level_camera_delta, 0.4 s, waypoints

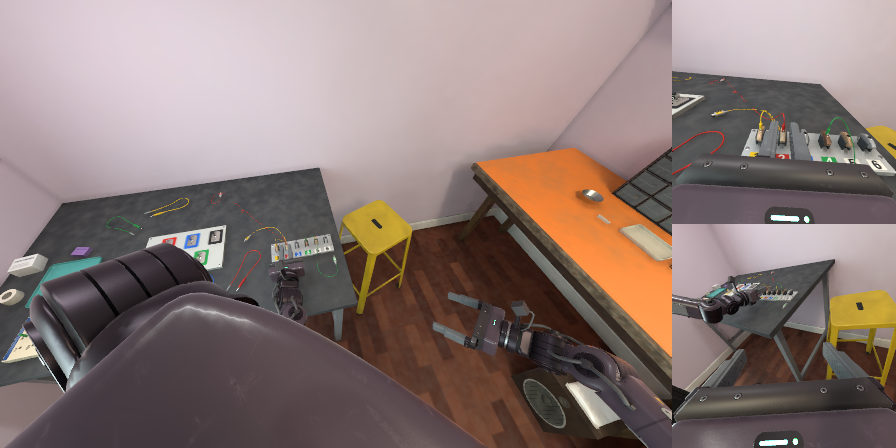R 295 619 192, -75 39 53, 64 22 74, 110. L -185 696 440, -21 16 96, 98 0 21, 16. Base. Camera 1536, 0 78 62, 100 0 0

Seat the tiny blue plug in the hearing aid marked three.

R500500500 L508395464456499490500 B500500500
